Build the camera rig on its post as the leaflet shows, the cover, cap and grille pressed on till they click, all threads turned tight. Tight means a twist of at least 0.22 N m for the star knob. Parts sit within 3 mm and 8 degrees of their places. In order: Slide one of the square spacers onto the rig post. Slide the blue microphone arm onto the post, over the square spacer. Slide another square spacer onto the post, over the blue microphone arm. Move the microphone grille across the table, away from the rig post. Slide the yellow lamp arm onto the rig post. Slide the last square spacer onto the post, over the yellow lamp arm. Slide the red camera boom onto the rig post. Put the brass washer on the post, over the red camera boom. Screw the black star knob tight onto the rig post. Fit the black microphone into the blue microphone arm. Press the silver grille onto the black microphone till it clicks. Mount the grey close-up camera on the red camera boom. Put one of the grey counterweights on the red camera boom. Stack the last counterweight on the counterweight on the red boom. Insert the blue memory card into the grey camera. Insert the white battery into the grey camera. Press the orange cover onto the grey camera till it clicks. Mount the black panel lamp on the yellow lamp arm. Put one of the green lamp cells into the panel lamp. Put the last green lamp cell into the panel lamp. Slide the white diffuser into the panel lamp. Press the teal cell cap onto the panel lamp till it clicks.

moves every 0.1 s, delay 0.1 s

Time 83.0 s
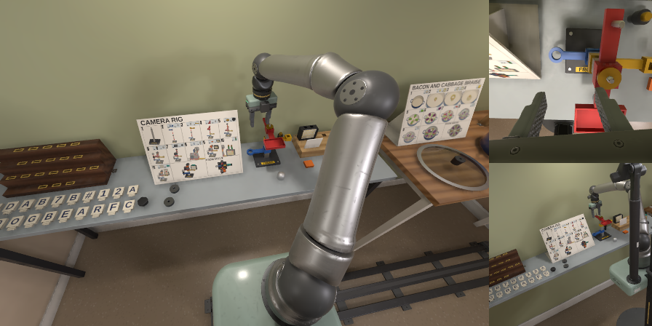C549 R517623407500600500595500531056e558546328

R453511477500488501500
R454513477499488500500
R453513477500488500500
R453514477500488500500
R454514477500487501500e483506509
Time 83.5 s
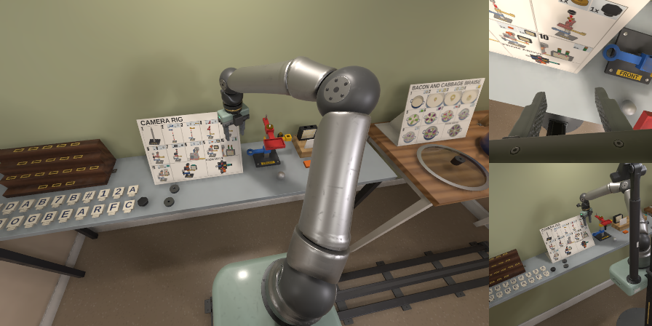C550 R491629394500600500585500553056e549545329

R454515477500487501500e482509511
R455516478500488500500e478509511
R454516477500488500500
R454516478500488500500
R455517478500488500500
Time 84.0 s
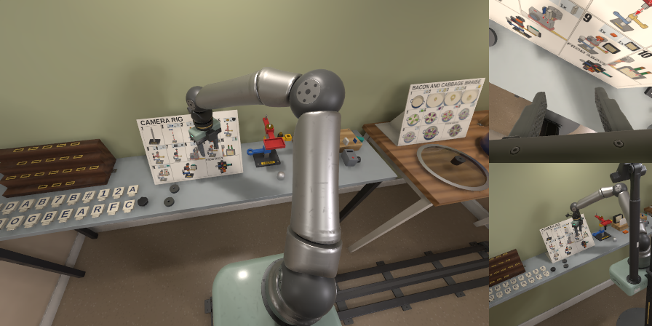C550 R466637381500600500570500571056e537549334

R455518478500488501500
R455518477500488501500e471517511
R455518478500488500500
R455519478500488500500
R455519478500488500500
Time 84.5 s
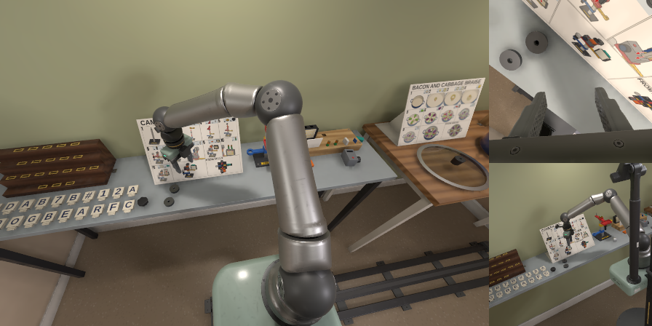C550 R440647368500600500551500586056e520557340

R455519478500487500500
R455520478500487501500e465524503
R456521478500488501500e465525501
R457522479500488500500e462526497
R457522479500488500500e462526493
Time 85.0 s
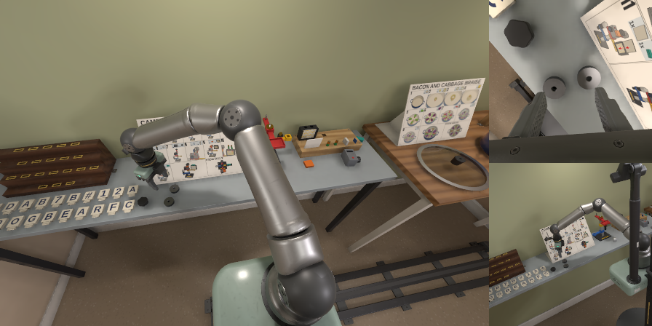C550 R415659356500600499530501596056e499570341

R460522480500489501500e464527492
R467521483501490501500e471523492
R477518489501492501500e479518494
R487512494e488512497
R496505498500499500500
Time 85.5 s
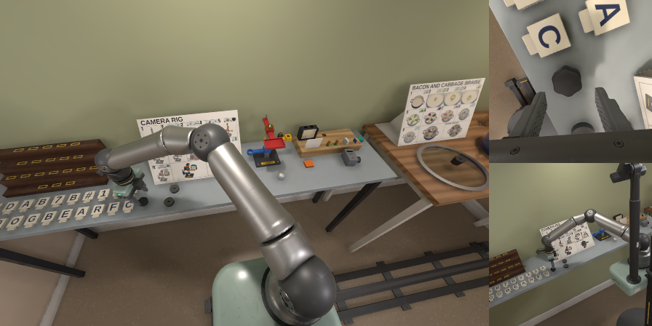C549 R396670346500600500510500600056e482583337

hold
R500500500
hold
R500505500
R499515500
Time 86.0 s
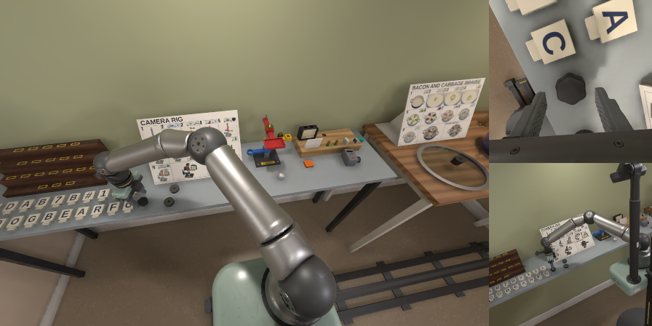C549 R395672346500600500509500600056e480585337

R499520500
R500517501
R501511501
R500505500
hold
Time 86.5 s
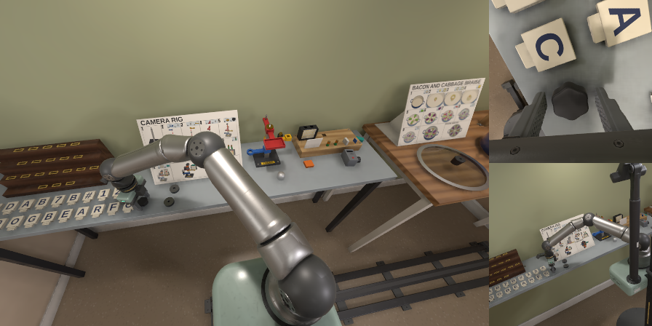C550 R395680346500600500509500600056e479589337

hold
R500500500500500500460
R500500500500500500460
R500500500500500500460
R500500500500500500490
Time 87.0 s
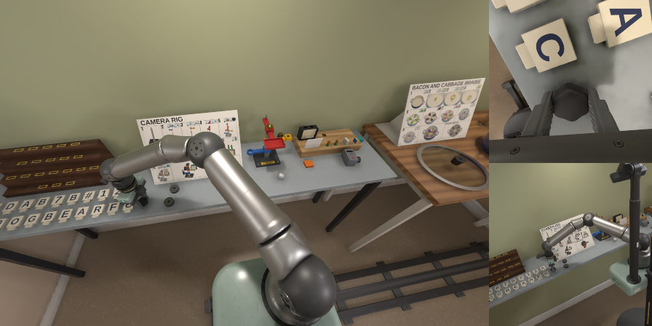C549 R395680346500600500509500600038e479589337

R500500500500500500490
R500500500500500500490
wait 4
R500489500
R502479501
R510473505500501500500
R520472510500502500500
R531471515500503500500e532475510
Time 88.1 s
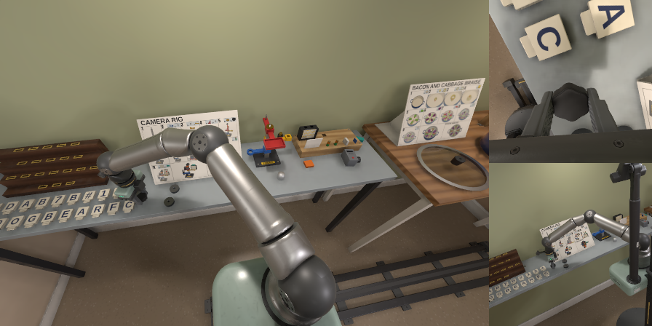C550 R398671347500600500510500600038e482584337

R539471519500504500500e538474511
R543473521499504500500e540474509
R544475521499504500500e540476507
R544477522500504499500e540478504
R545478522500504499500
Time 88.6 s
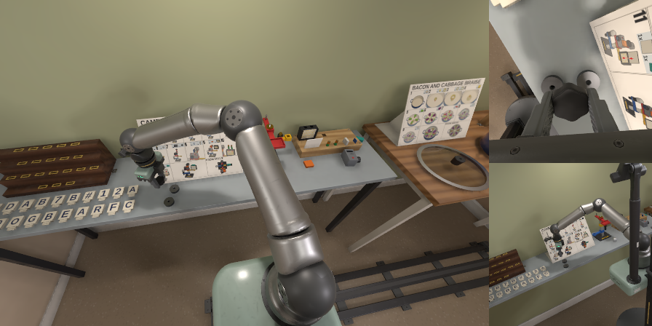C549 R420656358499600500517500598038e502569342

R545480522499504500500
R546481523499504500500
R546481523500503499500
R546481522500503499500e537486495
R546481522500504500500e537488495
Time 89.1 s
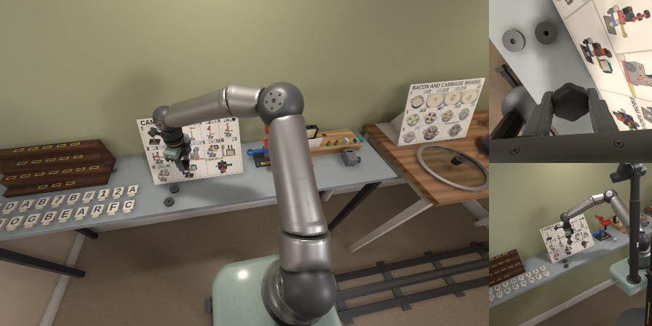C549 R445644371500600500524500597038e524558341

R547482523500504500500e535489493
R547483523500504499500
R547484523500504499500
R547483523500504500500
R547484523500503500500e529496492
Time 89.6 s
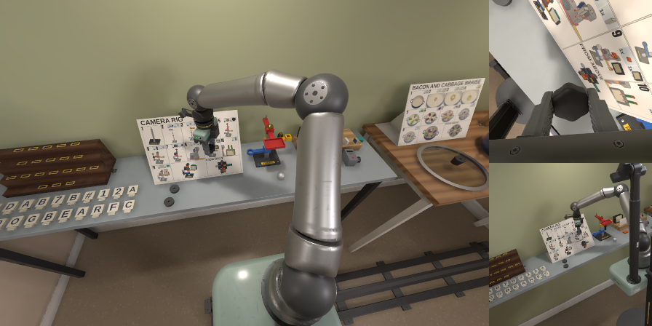C549 R471635384500600500531500595038e543551336

R547485524500502500500
R547485524
R547485523
R547486523e521502495
R548487524e521504497
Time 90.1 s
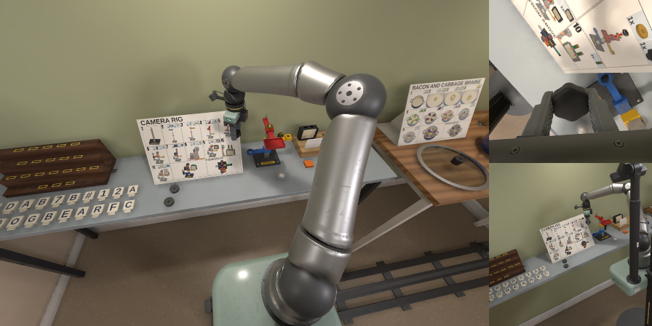C549 R498626397499600500534500594038e557549332

R548488524e519505498
R548488523e517506499
R547490523e515508501
R542494521
R534498517
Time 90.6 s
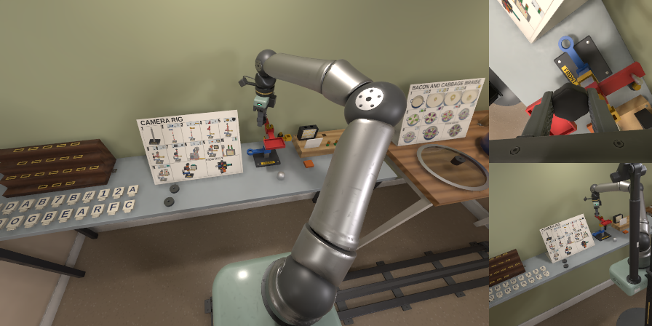C549 R524620410499600500534500594038e568553331

R521504510
R509510505
R502508502
hold
hold
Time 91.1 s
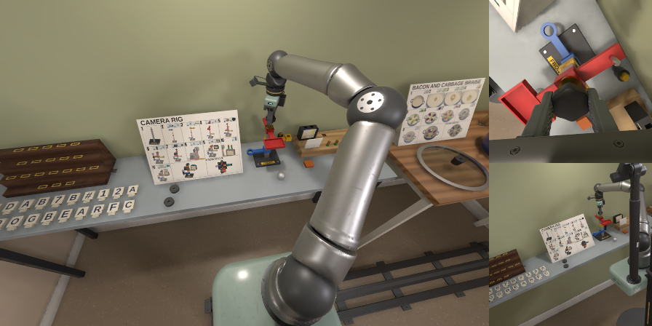C550 R532622414500600500534500594038e571556332

hold
R500504500
R500509500
R500510500
R500507500
R500504500
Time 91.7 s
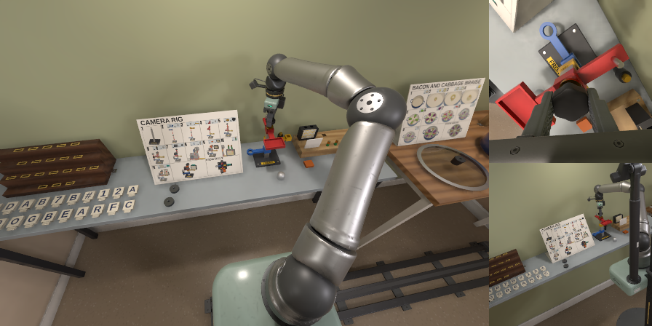C550 R532625414500600500534500594038e571556332

hold
hold
R499500499499522500500e496497500
R499500499499544500500
R499500499499550500500
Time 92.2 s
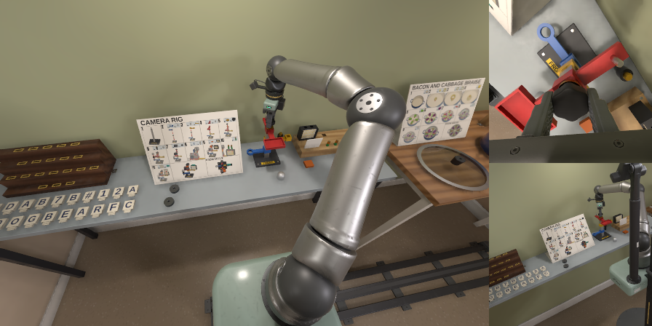C550 R532626414500600500546500589038e570556332

R499500499499551500500e489492497
R499500499500551500500
R499500499500550501500
R499500499500551501500
R499500499500551501500e489494498
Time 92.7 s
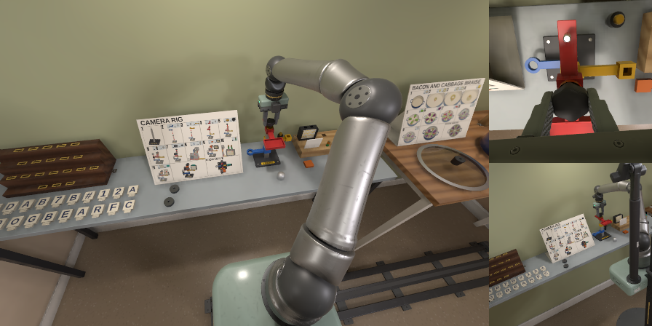C550 R532626414500600500599500512038e563550330

R499500499500551501500
R499500499500551501500
R499500499500551501500
R499500499500550501500e490495498
R499500499500550501500
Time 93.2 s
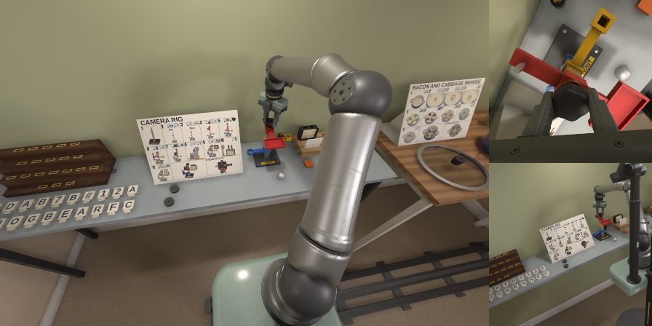C550 R532626414501600500565500424038e556547329

R499500499500551501500
R499500499500551500500
R499500499500551500500e489496498
R499500499500551500500
R499500499500550500500
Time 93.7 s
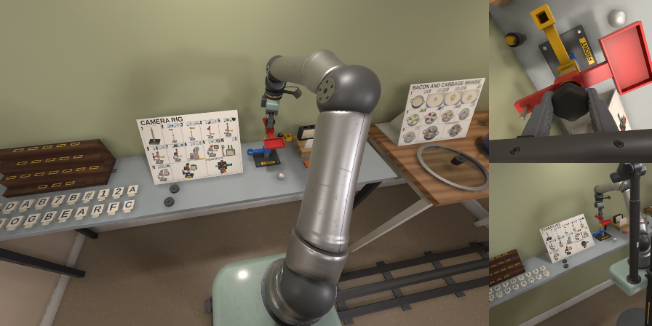C550 R532626414500600500473500404038e550544328

R499499499500550500500
R499499499500547500500e491497499
R499499499500530500500
hold
hold
